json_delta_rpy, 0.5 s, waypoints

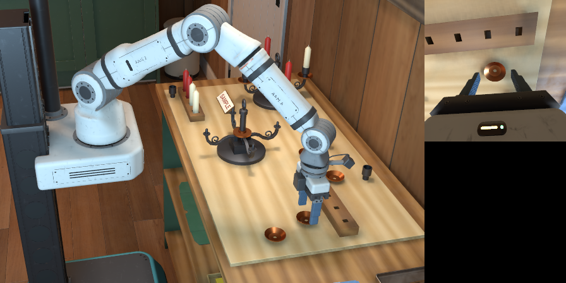R 550 -404 48, 0 1 -100, 0 -100 -1, 70. Base. Camera -6 -1535 998, 22 83 -52, 97 -24 3

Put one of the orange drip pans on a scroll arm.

{"arm": {"position": {"x": -1.0, "y": 0.7, "z": -18.9}, "rotation": {"roll": -0.4, "pitch": -0.1, "yaw": 0.1}, "grip": 0.42}}
